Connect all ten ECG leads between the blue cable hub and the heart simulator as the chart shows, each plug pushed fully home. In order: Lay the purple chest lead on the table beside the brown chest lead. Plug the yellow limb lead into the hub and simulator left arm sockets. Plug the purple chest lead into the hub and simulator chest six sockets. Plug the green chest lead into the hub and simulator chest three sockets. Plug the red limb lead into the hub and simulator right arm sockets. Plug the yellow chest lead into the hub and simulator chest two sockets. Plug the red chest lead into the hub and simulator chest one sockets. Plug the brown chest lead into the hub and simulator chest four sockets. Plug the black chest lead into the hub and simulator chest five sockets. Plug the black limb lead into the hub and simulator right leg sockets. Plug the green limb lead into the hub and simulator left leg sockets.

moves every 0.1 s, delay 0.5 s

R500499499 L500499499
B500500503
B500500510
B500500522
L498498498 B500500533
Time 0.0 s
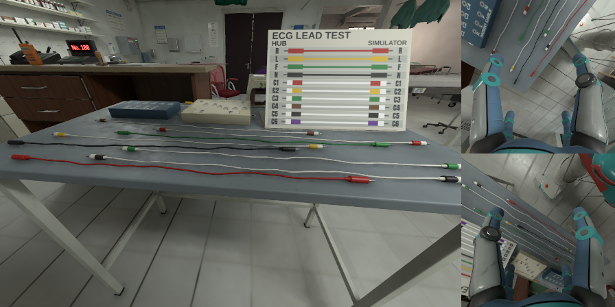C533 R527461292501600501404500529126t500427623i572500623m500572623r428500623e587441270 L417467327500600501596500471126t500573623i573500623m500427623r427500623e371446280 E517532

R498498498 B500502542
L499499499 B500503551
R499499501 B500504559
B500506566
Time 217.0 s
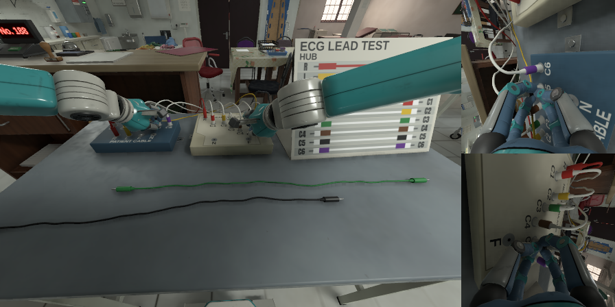C542 R521559351476563574558448563000t500500619i512500622m500513622r494500622e596497291 L446559358514565574568548445000t500500620i512500621m500486622r494500622e388498274 E498541

R501489495m500504501 L500488495e494490500
R503483489t500497500i503500500m500503500r497500500 L499482489t500503500i503500500m500497500r497500500
R506477483i501500500 L497476483i501500500
R506475480i500500499m500501500r498500500e514485500 L496475480
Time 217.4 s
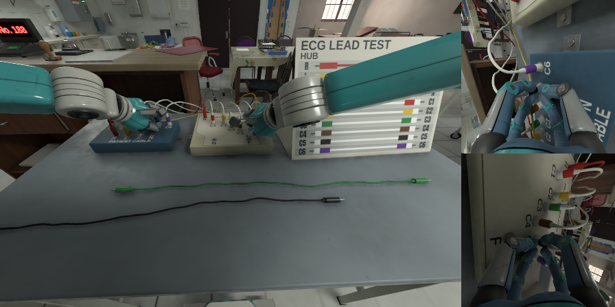C542 R521559350477564573558449563016t500487622i515500622m500516622r487500622e596495291 L446559357514566573568547444015t500513622i515500622m500484622r487500622e388497273 E498541

R504483486e509489500 L497483486
R501493494 L499493494
L501498499
hold
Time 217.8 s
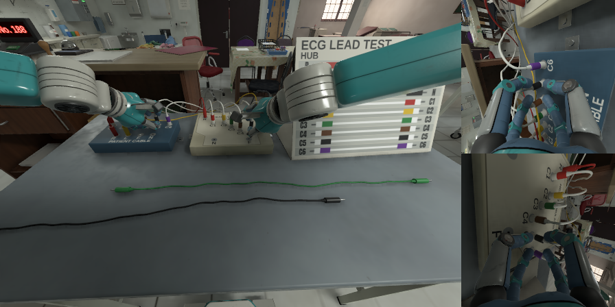C542 R522554347477564573558449563028t500480623i522500624m500521623r480500623e598493290 L446554354514566573568547444027t500520623i521500623m500479624r480500623e385494272 E498541

hold
hold
hold
R500499499
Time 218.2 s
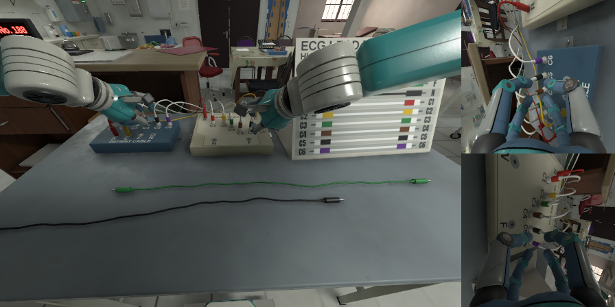C542 R523549342477564573558449563030t500479623i521500623m500522623r479500623e602489290 L445549349514567573568547444029t500521623i521500623m500478623r479500623e381490270 E498541

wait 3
R502490494 L499487491
R504482488499499499500 L497476483499501501500
R506476483496495494500 L491471475496505505500
R507476480493490488500 L486475469491510511500
R510481475490485482500e503456507 L478484463486516516500e483454490
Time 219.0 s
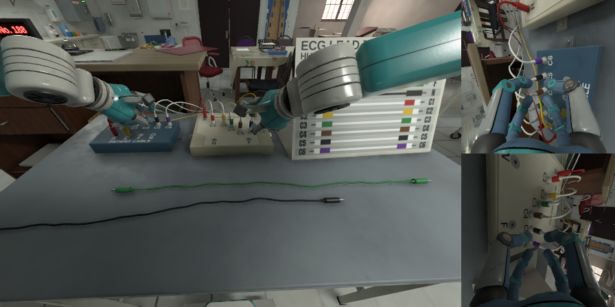C542 R523549342477564573558449563030t500479623i521500623m500522623r479500623e602490290 L445549349514567573568547444029t500521623i521500623m500478623r479500623e381490270 E498541

R513487470487481478500 L473491460483520520500e486454489
R515493467484479474500 L469497457481522523500e488461488
R516499465483477472500e493476505 L468501455480524524500e492469489
R517504464482476470500 L466504455478525526500
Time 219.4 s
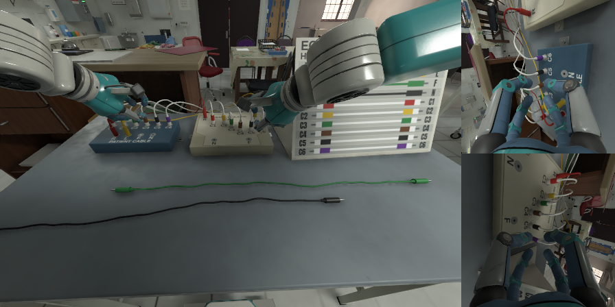C542 R525543338477567571554449567030t500479623i521500623m500522623r479500623e605485291 L443542343514569571565548441029t500521623i521500623m500478623r479500623e376484268 E498541

R517508464481475469500e473475509 L466507455477526528500e499488497
R515510466482474470500e464477511 L467510456477526528500e502490501
R514514468482475470500 L467513457477526527500e506495507
R513519470482476470500 L470517459478526527500e507502511
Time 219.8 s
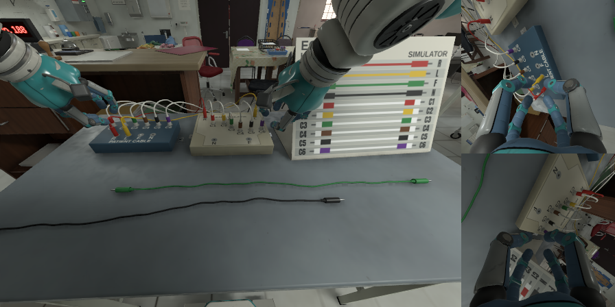C542 R530539326485585551518451586030t500479623i521500623m500522623r479500623e605466293 L431538326508586550531546417029t500521623i521500623m500478623r479500623e370466263 E498541

R511521475483477472500 L474521462479525526500
R508524480485479474500 L476525467480522523500
R506525483486481477500 L480527472483519521500
R506522485489485482500 L484525476487515517500
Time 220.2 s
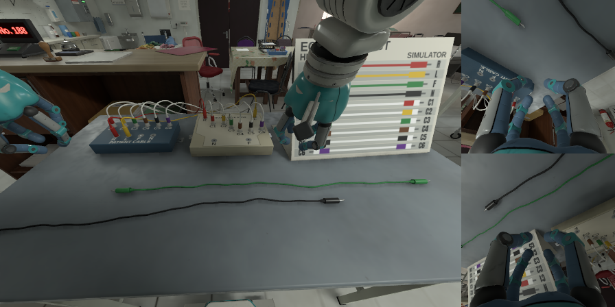C542 R538543310512596526468479592030t500479623i521500623m500522623r479500623e595457296 L416542306485596522483519403029t500521623i521500623m500478623r479500623e369459260 E498541

R505518489493489487500 L487521480490511512500
R503510493496494493500 L492511488495506506500
hold
hold
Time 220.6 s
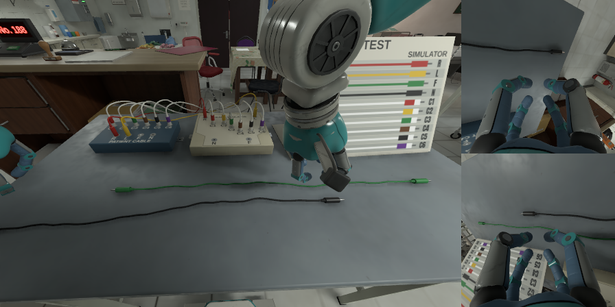C542 R543552299545589511439521576030t500479623i521500623m500522623r479500623e577462300 L403551290454589505450478417029t500521623i521500623m500478623r479500623e372462266 E498541

L501498500500500500500
hold
hold
R518507502 L483507492
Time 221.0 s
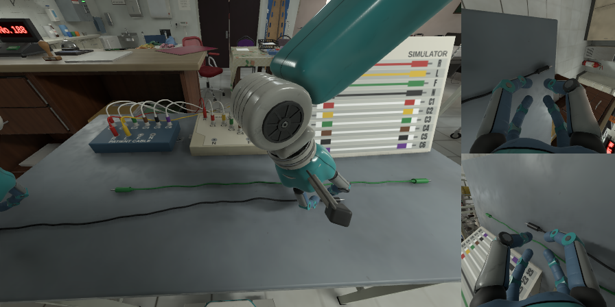C542 R545560294561579510434543561030t500479623i521500623m500522623r479500623e567471300 L397560283439579502442457431029t500521623i521500623m500478623r479500623e376470270 E498541

R533515503500501500500 L468515487
R530517501 L471517489
R516513501 L483513495e497504495
R508509500 L491508498
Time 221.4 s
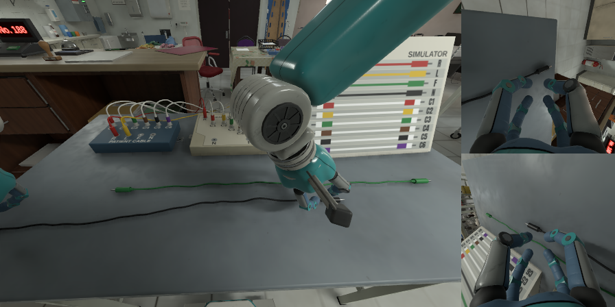C542 R545560294561579510433544561030t500479623i521500623m500522623r479500623e567471300 L397560283438579502442456431029t500521623i521500623m500478623r479500623e376470270 E498541

R503504500t500504500i497500500m500495500r505500500 L497504500t500496500i495500500m500505500r504500500
R500503499i496500500m500494500 L501503499i494500500r505500500
R498503498t500505500i496500500r506500500 L503503499t500495500i494500500m500506500r505500500
R498502498t500505500i496500500m500495500r506500499 L502502499t500495500i494500500m500505500r505500500
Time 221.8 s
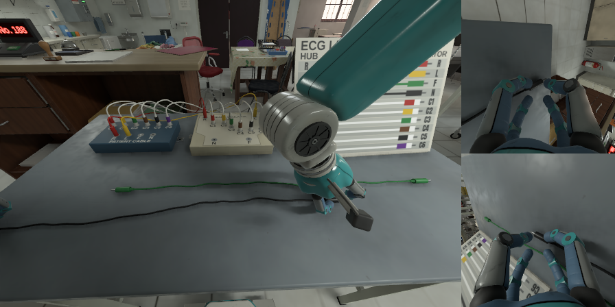C542 R556566295561579509434544561030t500479623i521500623m500522623r479500623e574473300 L387566279438579502442456431029t500521623i521500623m500478623r479500623e372471265 E498541

Rt500505500i502500501m500500501r506500500 Lt500496500i499500500m500500501r505500500
R500501500t500505500m500501500r505500500 Lt500495500m500499500r505500500
Rt500505500m500502500r505500500 L500501499t500495500r506500500
Rt500505500r506500500 Lt500495500i501500500r506500500
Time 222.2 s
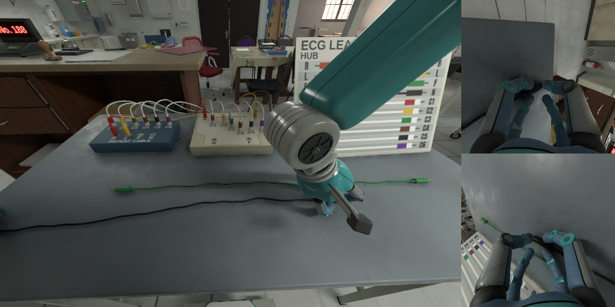C542 R557569295561579509434544561021t500482623i518500622m500517623r482500623e575475299 L386568279439579502442457431022t500518623i517500623m500483623r482500623e372472265 E498541

R500501500t500505500r506500500 Lt500495500r506500499
Rt500505500r506500500 L500501499t500495500r506500499
R500502500t500505497i495500498m500494497r508500495 Lt500495500r506500499
Rt500516489i479500488m500478487r524500482 L500502499t500498499i499500500m500501500r502500499
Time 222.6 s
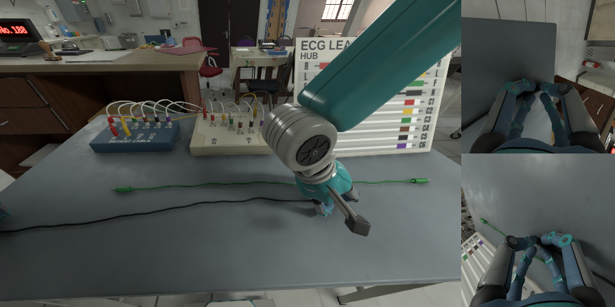C542 R557569295561579509434544561013t500488623i516500622m500514623r488500623e575476299 L386569279438579502442457431014t500512623i515500623m500485623r488500624e372473265 E498541

Rt500525479i467500475m500466473r535500466 Lt500488492i483500491m500516492r518500488
Rt500528476i464500470m500464468r537500461 Lt500478482i469500477m500530478r532500472
R499502499t500526477i465500470 Lt500472475i462500465m500537467r538500459
Rt500525478 Lt500474477i463500466m500536468
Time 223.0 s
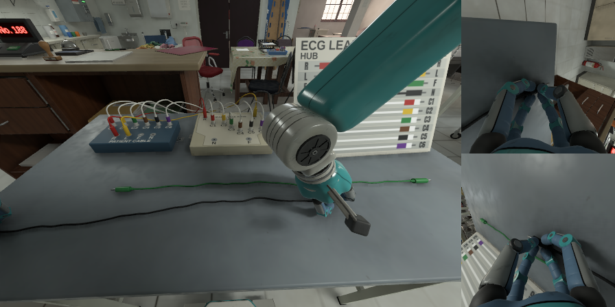C542 R557569295561579509434544561009t500492624i516500622m500514622r493500624e575476300 L386569279438579502442457431009t500507624i515500623m500485622r492500624e372473265 E498541

Lt500476479i464500467r537500461
R500501499t500524479 L501501500
R500496500 L501496500
R499488501 L501488501
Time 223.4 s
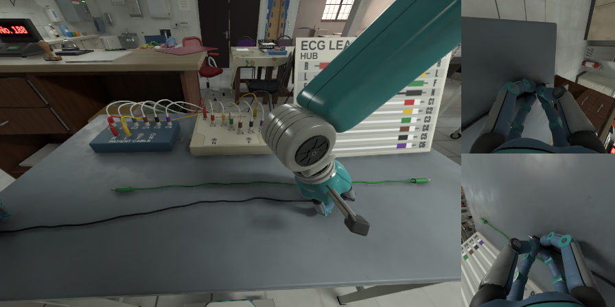C542 R557569295561578509434544561003t500495621i514500621m500511621r495500622e574476299 L386569279438579502442457431003t500504621i513500622m500487621r494500623e372473265 E498541

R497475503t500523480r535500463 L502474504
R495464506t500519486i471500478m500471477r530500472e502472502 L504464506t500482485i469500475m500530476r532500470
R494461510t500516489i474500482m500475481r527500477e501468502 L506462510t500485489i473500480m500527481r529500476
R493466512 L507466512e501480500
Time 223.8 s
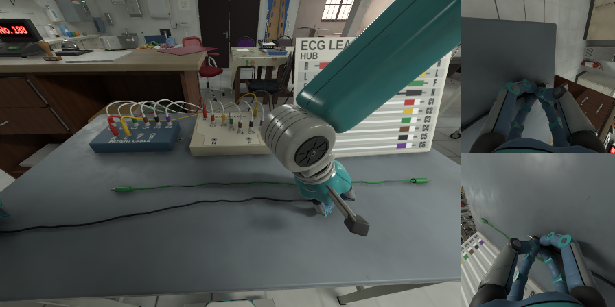C542 R557569295561578509434544561003t500495620i514500621m500511621r496500622e574476299 L386569279438578502443456431002t500502620i512500622m500487621r494500622e372473266 E498541

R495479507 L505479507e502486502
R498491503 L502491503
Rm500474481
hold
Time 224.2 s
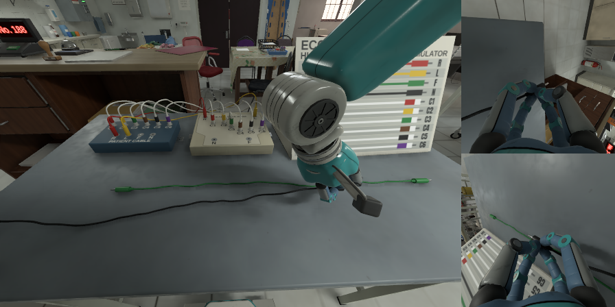C542 R555558298561579509434543561002t500496620i514500621m500511621r496500622e576469300 L388558281439579502442457431001t500502620i512500622m500487621r494500622e371467264 E498541

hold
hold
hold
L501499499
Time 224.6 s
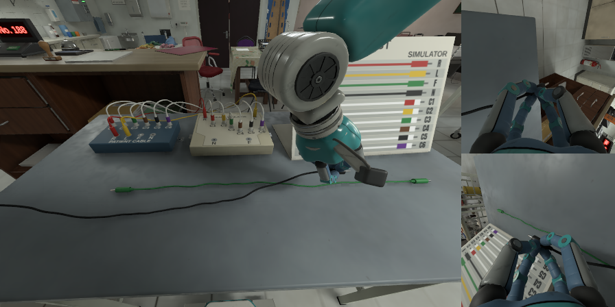C542 R554551300561579509434544561003t500495621i514500621m500511621r496500622e575461300 L389551284439579502442457431001t500502620i512500622m500487621r494500623e371461264 E498541

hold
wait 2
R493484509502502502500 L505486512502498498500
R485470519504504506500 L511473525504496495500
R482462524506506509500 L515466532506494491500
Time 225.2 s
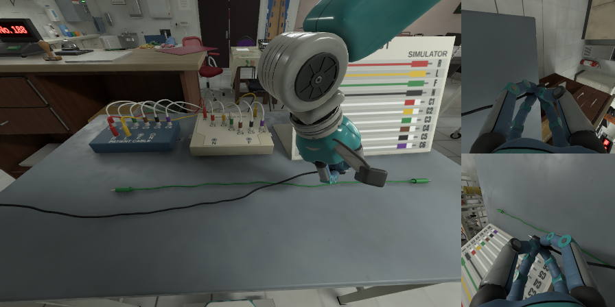C542 R554551300561579509434544561003t500495621i514500621m500511621r496500622e575461300 L389551284439579502442457431001t500502620i512500622m500487621r494500623e371461264 E498541

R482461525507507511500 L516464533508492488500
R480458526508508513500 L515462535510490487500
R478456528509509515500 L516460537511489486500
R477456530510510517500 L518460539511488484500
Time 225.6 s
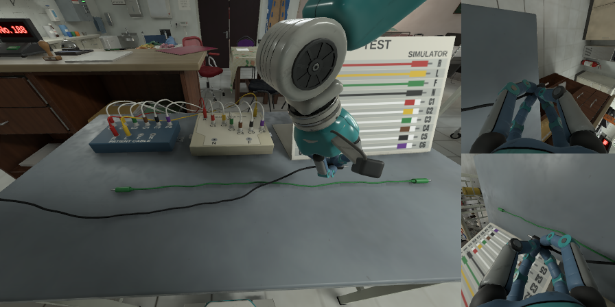C542 R551547303559580510434541563003t500495621i514500621m500511621r496500622e576460300 L391548288440580502443459429001t500502620i512500622m500487621r494500623e371460264 E498541

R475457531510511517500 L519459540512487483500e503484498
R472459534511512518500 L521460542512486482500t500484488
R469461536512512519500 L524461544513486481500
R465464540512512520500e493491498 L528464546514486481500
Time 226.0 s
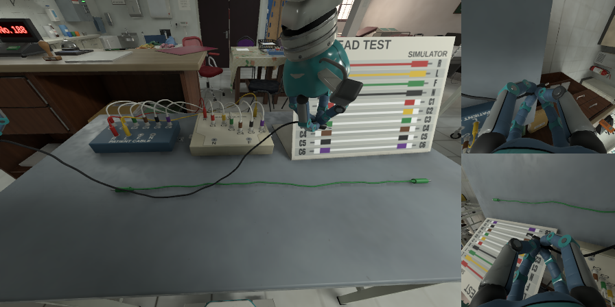C542 R543531314545588513436522574003t500495621i514500621m500511621r496500622e580449298 L398533303455589506447478418001t500502620i512500622m500487622r494500623e371452262 E498541

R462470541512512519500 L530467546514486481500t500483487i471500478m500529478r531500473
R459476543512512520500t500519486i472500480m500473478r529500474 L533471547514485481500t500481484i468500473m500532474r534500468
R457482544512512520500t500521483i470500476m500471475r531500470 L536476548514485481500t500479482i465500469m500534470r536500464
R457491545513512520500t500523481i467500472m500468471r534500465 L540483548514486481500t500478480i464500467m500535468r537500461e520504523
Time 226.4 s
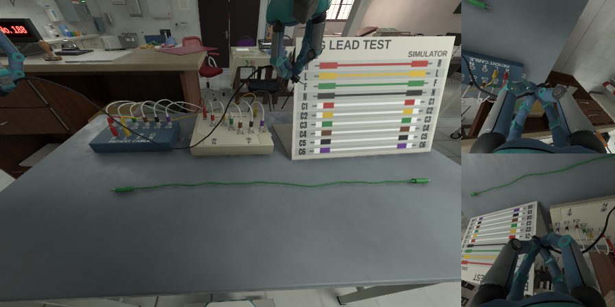C542 R531513329523595522448493585003t500495621i514500621m500511621r496500622e584441296 L408516321477596515463505407001t500502620i512500622m500487622r494500623e372446261 E498541

R458501545513512519500t500524479i465500470m500467469r535500463 L541490547513486481500
R463518542512512519500 L540502547513486482500
R472535535511511518500e477532504 L534518544513487483500
R485550520511510517500e493534504 L523537534512488484500
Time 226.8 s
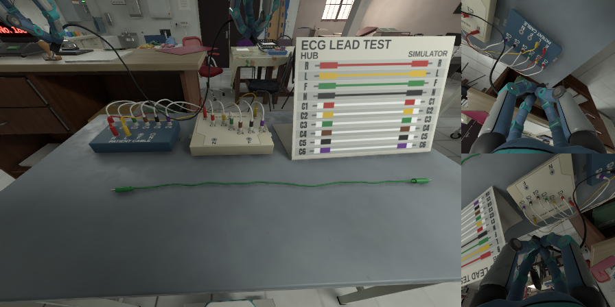C542 R514501348501593536470466589002t500495621i514500621m500510621r496500622e578440296 L422503342500595532489532406001t500502620i512500622m500487622r494500622e377445267 E498541

R496556502511510515500t500523481 L511551520512488485500r537500462
R501552478509509514500 L503556500511489487500
R501538459508507513500t500521483i468500473m500469472r533500467 L501552480509491488500
R501524449506506511500t500516489i474500482m500475481r527500477 L500538462507493490500t500480483i466500471m500533472r535500466
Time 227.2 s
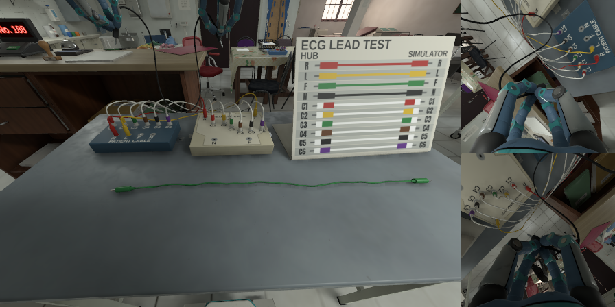C542 R497505367484583553499446584001t500496620i514500621m500510621r496500622e566449298 L440502363516585550519547414001t500502620i512500622m500487621r494500622e386449277 E498541

R500515447505504508500 L500524451506495493500t500485488i472500479m500527480r529500475
R500513450503503504500e509514499 L500518450504497496500t500485489i473500480m500527481r529500476e476521474
R501516456t500519486i471500478m500472477r530500472e502513499 L501519456e483516479
R501525467500500500500t500517488i474500482m500475481r527500477e499518498 L501526468
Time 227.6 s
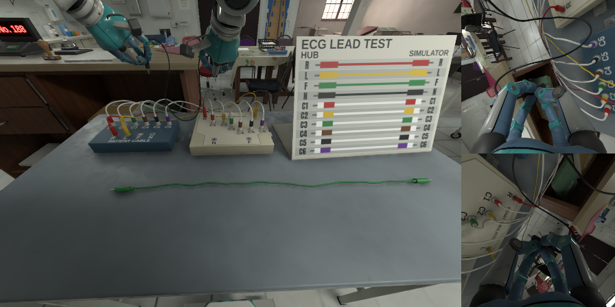C542 R494526366476570567522437574001t500496620i514500621m500510621r496500622e567463299 L445522369523571566544553427001t500502620i512500622m500487621r494500622e389463281 E498541

R501532479e497524497 L500533480
R500533490e495525496 L500534490
R500530497e495522496 L500531496
R500517499 L500517499
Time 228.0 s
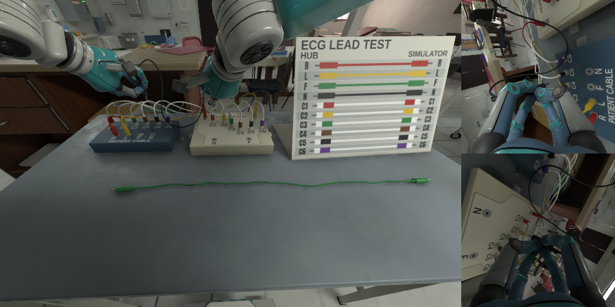C542 R494534345473563573532435569002t500495621i514500621m500510621r496500622e575471300 L446534351526564572553553434001t500502620i512500622m500487622r494500622e378477271 E498541

L500505499
L500498499
hold
hold
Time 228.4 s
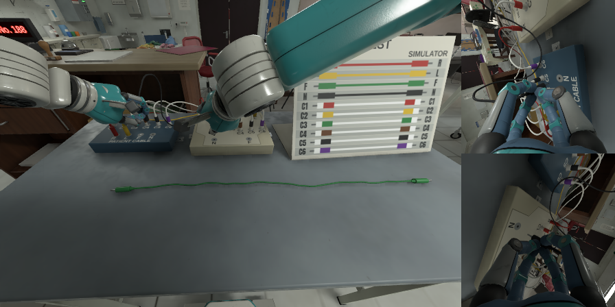C542 R494548337473564572532435569002t500495621i514500621m500511621r496500622e573480299 L446548343526564572554553434001t500502620i512500622m500487622r494500623e376486266 E498541

hold
hold
R501498500
hold
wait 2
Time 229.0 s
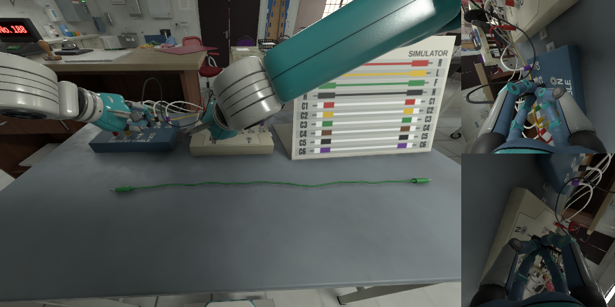C542 R494551337473564572532435569002t500495621i514500622m500511621r496500622e572483298 L446551343526564572553553434001t500502620i512500622m500487622r494500623e377490266 E498541

R499504497501500502500 L501503497
R498509495502500504500 L503507495501500500500
R499508497 L502506497
R500503501501500501500 L499503501
R501501503 L498502503
R501502503 L498502502
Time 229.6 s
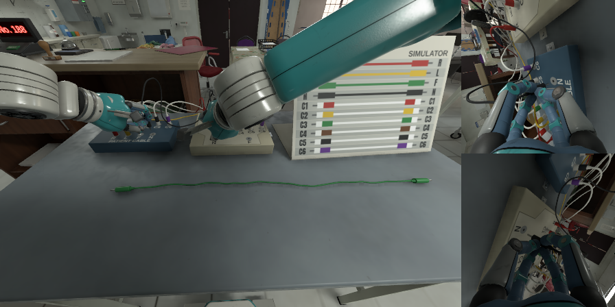C542 R494551337473563572532435569002t500495621i514500622m500511621r496500622e573483298 L446551343526564572553553434001t500502620i512500622m500487622r494500623e377490266 E498541

R501502502 L499502501
R500502499 L500502500
R500502498 L500503499
R500503498 L500504499t500482486i469500475m500530476r532500471
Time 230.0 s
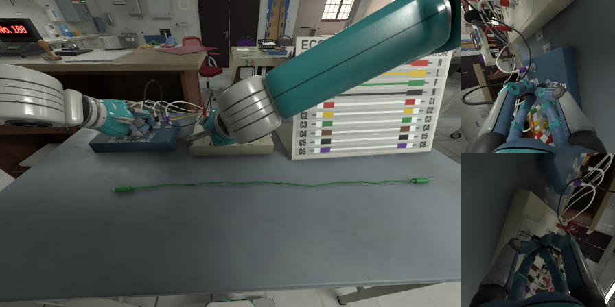C542 R494555337471561574535435568002t500495621i514500622m500511621r496500622e573487297 L446554343526564573554553435001t500502620i512500622m500487622r494500623e377492265 E498541

R500503498t500520485i470500477m500472477r530500472 L500503499t500480483i466500471m500533472r535500466
Rt500522482i467500473m500469472r533500467 Lt500478480i464500466m500535467r537500461
Rt500524479i465500469m500466468r535500462 L500500499500500501500i464500467m500535468
Rt500524480
